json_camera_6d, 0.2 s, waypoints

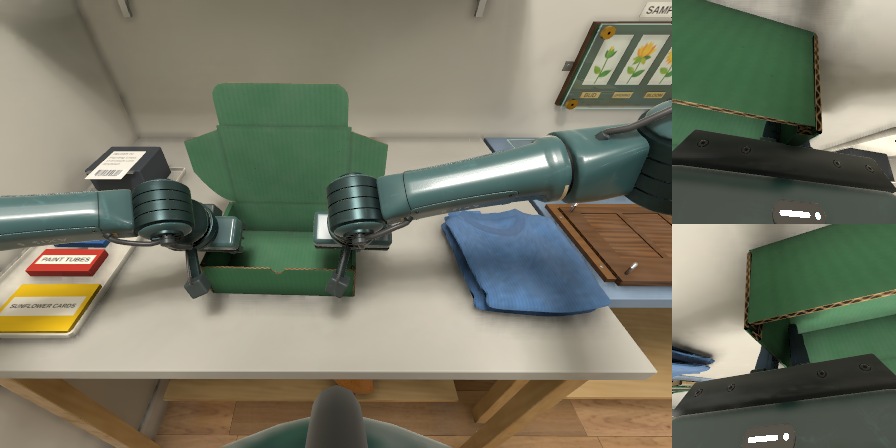R 26 38 550, 2 27 96, -100 -3 3, 15. L -201 43 567, 2 28 96, -100 -2 3, 9. Base. Head 0 42. Camera 434, 0 -74 -67
{"right": {"position": [0.026, 0.038, 0.550], "rotation": [-0.032, 0.961, -0.274, -0.999, -0.025, 0.029], "gripper": 0.015}, "left": {"position": [-0.201, 0.043, 0.567], "rotation": [-0.027, 0.959, -0.283, -0.999, -0.020, 0.028], "gripper": 0.009}, "base": [0.000, 0.000, 0.000], "head": [0.001, 0.734]}

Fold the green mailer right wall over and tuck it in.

{"right": {"position": [0.027, 0.040, 0.555], "rotation": [-0.021, 0.966, -0.258, -0.999, -0.010, 0.044], "gripper": 0.000}, "left": {"position": [-0.201, 0.047, 0.572], "rotation": [-0.030, 0.965, -0.262, -0.999, -0.021, 0.034], "gripper": 0.000}, "base": [0.000, 0.000, 0.000], "head": [0.001, 0.734]}
